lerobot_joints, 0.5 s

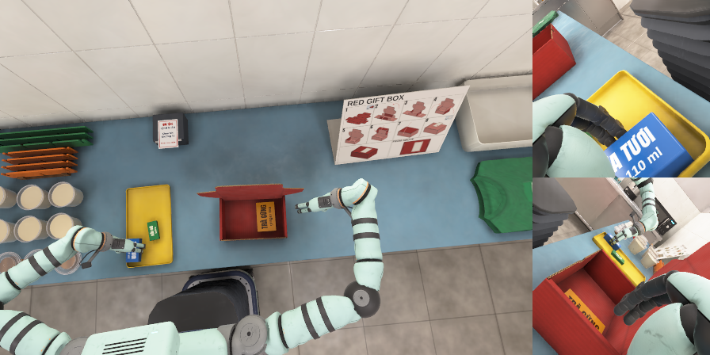R joints 75 101 -75 76 -56 108 42, 445 -447 953, 1 26 -97, 1 97 26, 53, tips 13 6 104, 18 72 106, 3 72 106. L joints 80 83 -83 120 -72 58 108, 382 197 826, -17 2 -99, 8 100 0, 43, tips 13 -9 105, 18 -64 105, 3 -65 105. Torso joints 168. Base. Camera 343 -296 1990, 21 -2 -98, -12 -99 0
{"right_j1.pos": 75.1, "right_j2.pos": 100.6, "right_j3.pos": -75.3, "right_j4.pos": 76.0, "right_j5.pos": -55.7, "right_j6.pos": 107.6, "right_j7.pos": 42.3, "right_grip.pos": 66, "right_thumb_x.pos": 12.6, "right_thumb_y.pos": 6.4, "right_thumb_z.pos": 104.5, "right_index_x.pos": 17.8, "right_index_y.pos": 71.7, "right_index_z.pos": 105.6, "right_middle_x.pos": 3.4, "right_middle_y.pos": 72.3, "right_middle_z.pos": 105.6, "left_j1.pos": 80.0, "left_j2.pos": 83.0, "left_j3.pos": -83.1, "left_j4.pos": 119.9, "left_j5.pos": -72.1, "left_j6.pos": 58.1, "left_j7.pos": 108.5, "left_grip.pos": 54, "left_thumb_x.pos": 12.9, "left_thumb_y.pos": -8.7, "left_thumb_z.pos": 104.6, "left_index_x.pos": 17.5, "left_index_y.pos": -64.1, "left_index_z.pos": 105.0, "left_middle_x.pos": 3.2, "left_middle_y.pos": -65.1, "left_middle_z.pos": 104.9, "t1.pos": 167.5, "forward.pos": 0.0, "left.pos": 0.0, "turn_left.pos": 0.0}

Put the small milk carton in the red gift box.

{"right_j1.pos": 75.1, "right_j2.pos": 100.7, "right_j3.pos": -75.2, "right_j4.pos": 76.1, "right_j5.pos": -55.7, "right_j6.pos": 107.6, "right_j7.pos": 42.3, "right_grip.pos": 65, "right_thumb_x.pos": 12.6, "right_thumb_y.pos": 6.6, "right_thumb_z.pos": 104.5, "right_index_x.pos": 17.8, "right_index_y.pos": 71.8, "right_index_z.pos": 105.6, "right_middle_x.pos": 3.4, "right_middle_y.pos": 72.1, "right_middle_z.pos": 105.6, "left_j1.pos": 83.8, "left_j2.pos": 86.2, "left_j3.pos": -80.2, "left_j4.pos": 121.8, "left_j5.pos": -70.0, "left_j6.pos": 63.2, "left_j7.pos": 109.1, "left_grip.pos": 34, "left_thumb_x.pos": 13.9, "left_thumb_y.pos": -23.4, "left_thumb_z.pos": 102.7, "left_index_x.pos": 17.7, "left_index_y.pos": -54.2, "left_index_z.pos": 103.5, "left_middle_x.pos": 3.2, "left_middle_y.pos": -60.3, "left_middle_z.pos": 104.1, "t1.pos": 167.6, "forward.pos": 0.1, "left.pos": 0.2, "turn_left.pos": 0.0}
